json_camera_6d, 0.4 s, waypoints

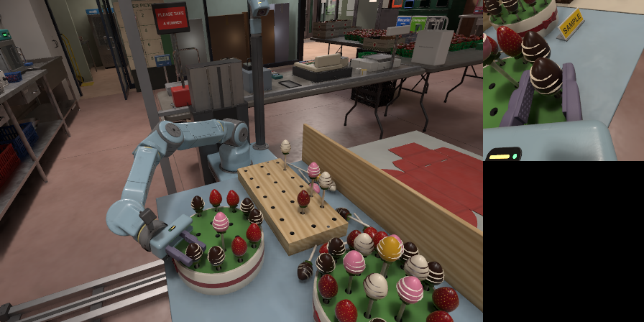R -111 204 558, 83 35 -42, -55 44 -71, 34. Base. Camera 556, -7 -87 -50
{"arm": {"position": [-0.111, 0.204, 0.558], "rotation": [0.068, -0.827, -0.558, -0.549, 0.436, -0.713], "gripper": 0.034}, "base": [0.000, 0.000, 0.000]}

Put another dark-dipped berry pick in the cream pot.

{"arm": {"position": [-0.111, 0.204, 0.558], "rotation": [0.069, -0.827, -0.559, -0.549, 0.436, -0.713], "gripper": 0.047}, "base": [0.000, 0.000, 0.000]}
